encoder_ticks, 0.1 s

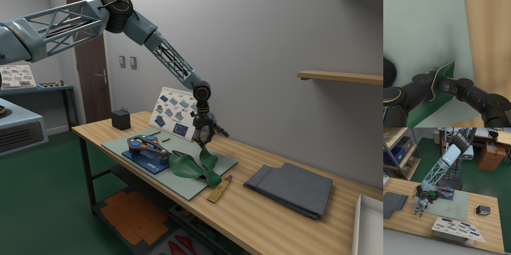R joints -2 62 -38 88 56 39 -38, 789 -296 76, 15 -6 -99, 91 -38 16, 0, tips 0 -20 179, 30 124 157, 0 -3 163, -30 125 157. Torso joints 582. Base. Camera -36 -726 514, 79 50 -36, 55 -84 4
2023,2755,1620,3054,2682,2496,1612,0,0,-20,179,30,124,157,0,-3,163,-30,125,157,582,0,0,2048

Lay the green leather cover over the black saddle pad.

2010,2732,1648,3115,2716,2429,1586,0,0,-13,176,30,124,157,0,-12,158,-30,124,158,582,0,0,2048
